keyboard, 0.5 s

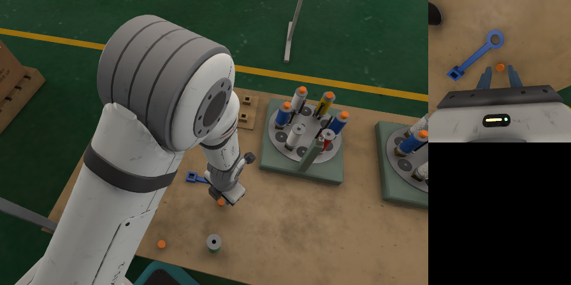R 23 751 257, 0 100 0, 70 0 -71, 36. Base. Camera 1605, -1 86 51, 100 1 0

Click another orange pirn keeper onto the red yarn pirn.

> a5 f8 s6
